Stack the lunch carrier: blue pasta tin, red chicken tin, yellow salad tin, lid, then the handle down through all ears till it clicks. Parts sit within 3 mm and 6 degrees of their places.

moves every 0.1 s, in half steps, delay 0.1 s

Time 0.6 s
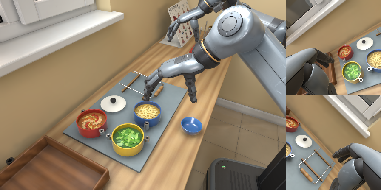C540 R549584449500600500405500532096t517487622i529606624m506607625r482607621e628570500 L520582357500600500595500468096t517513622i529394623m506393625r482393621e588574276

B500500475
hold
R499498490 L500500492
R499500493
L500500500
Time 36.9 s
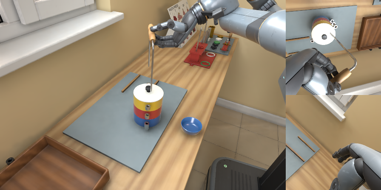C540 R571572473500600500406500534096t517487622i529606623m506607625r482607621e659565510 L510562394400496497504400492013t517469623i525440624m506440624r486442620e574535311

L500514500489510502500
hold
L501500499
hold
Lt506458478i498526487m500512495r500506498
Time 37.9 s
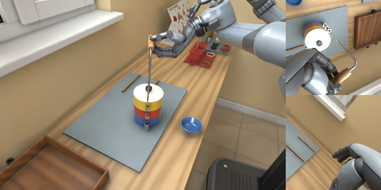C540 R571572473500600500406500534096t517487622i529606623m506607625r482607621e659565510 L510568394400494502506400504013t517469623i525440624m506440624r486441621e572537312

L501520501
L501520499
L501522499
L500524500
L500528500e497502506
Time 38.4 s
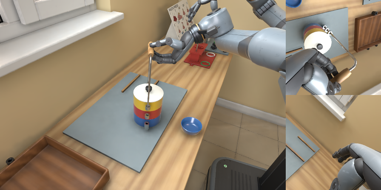C540 R571572473500600500406500534096t517487622i529606623m506607625r482607621e659565510 L510575395400494502506400504013t517469623i525440624m506440624r486441621e571539313

L500530500
L501530499
L501532501
L500532500500502500500
L500530500t505459478r501507497
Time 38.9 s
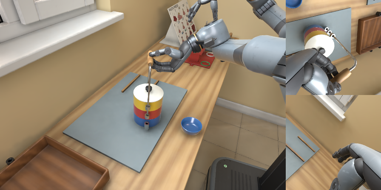C540 R571573473500600500406500534096t517487622i529606623m506607625r482607621e659565510 L510583395400494502506400504013t517469623i525440624m506440624r486441621e569541314

L501530499
L500530500
L500530500
L500532500
L501532499
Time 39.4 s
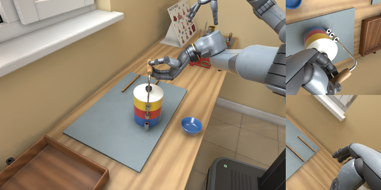C540 R571573473500600500406500534096t517487622i529606623m506607625r482607621e659565510 L510592395400494503506400504013t517469623i525440624m506440624r486441621e567544315

L501530499
L500530500
L500530500
L500532500
L500528500e496506507
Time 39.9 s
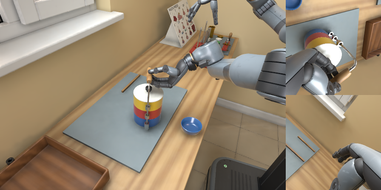C540 R571573473500600500406500534096t517487622i529606623m506607625r482607621e659565510 L510601395400494503506400504013t517469623i525440624m506440624r486441621e565548316

L501522499
L501522499
L500528500
L500532500
R496502501 L500536497t507454476i498522489m500510494r500504499
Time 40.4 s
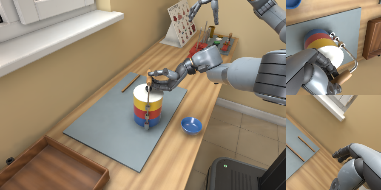C540 R572572473500600500406500534096t517487622i529606623m506607625r482607621e659565510 L510603395400492502508400504013t516473623i524444623m506444623r487445619e564549317

L500536497
L500534500
Lm500506497r500502500
hold
Lr500502499
L499528499497500491500t503472492i499509496m500503499r500501500
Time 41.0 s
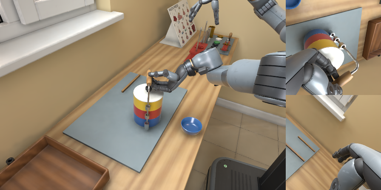C540 R572572473500600500406500534096t517487622i529606623m506607625r482607621e659565510 L510603395400491502509400503013t516476624i524447622m506447621r487448619e564550317

L500524500496500487500t500499500i500499500m500500499r500499500
L500516500496500481500t500501500m500499500r500498500
L499500499498500474500i500496501m500496501r500497500
L499484499498500472500t499494499i500498501m500497501r500499500
L499480499499500476500t500495499i500498500m500498500r500499500
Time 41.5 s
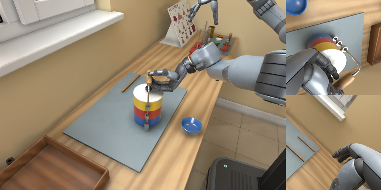C540 R571572473500600500406500534096t517487622i529606623m506607625r482607621e659565510 L511604395400508503493400505019t517481624i524446622m506445621r487446619e566547316

R499500499 L500482500501500483500t500500499i500495500m500496500r500496500
L500486500499500490500m500495500
L508490500i500497500
L524494499500500497500
L544494497t500504500i501489501m500489502r499488501
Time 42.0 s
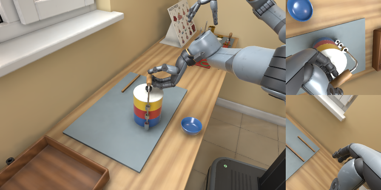C540 R571572473501600500406501534096t517487622i529606623m506607625r482607621e659565510 L513601395401517503483402505025t516481623i525440623m506440621r486442619e567545314

L561492498500500500500t500507500i502483501m500483503r498481502e509484495
L569482498i502483501m500483502r498482502e511478498
L569464498t500503500i501490501m500489501r499488501
L558454498m500495501
L542456499
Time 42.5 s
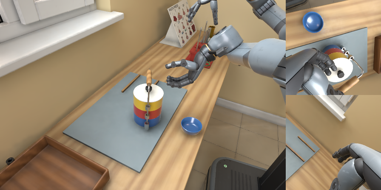C540 R571572473500600500406500534096t517487622i529606623m506607625r482607621e659565510 L531593394401517503484401505050t516487623i527421625m506421624r485421621e571540312

R501500501 L525470501r500499500
L510488502m500499500
hold
hold
hold
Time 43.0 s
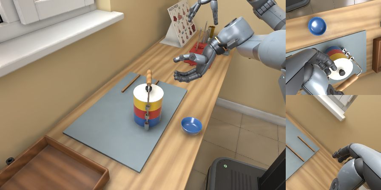C540 R571572473500600500406500534096t517487622i529606623m506607625r482607621e659565510 L533590394401517503483402505051t516487623i527421625m506420625r484420621e572538312

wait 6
L500498500
hold
hold
hold
R499500499
hold
